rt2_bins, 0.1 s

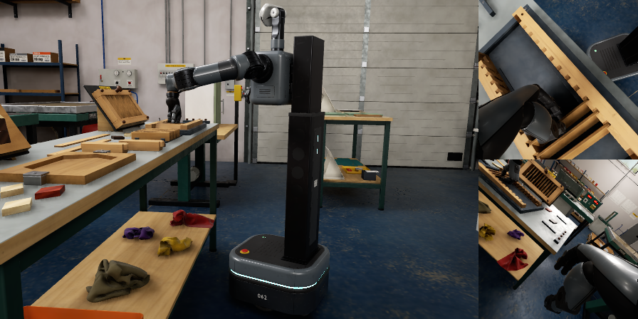R 402 -482 994, 0 1 -100, 87 50 1, 52, tips 17 12 124, 27 81 125, 6 81 125, -16 81 121. L 503 224 892, -26 65 -71, -26 66 70, 0, tips 17 -38 123, 24 -55 125, 6 -54 125, -14 -42 56. Base. Camera -727 1844 1051, 46 -87 -17, -88 -47 2

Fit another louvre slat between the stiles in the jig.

0 128 128 128 128 128 128 116 128 128 128 128 128 128 128 128 128 128 128 128 128 128 128 128 128 128 255 127 138 131 129 123 130 128 123 130 128 128 128 128 128 128
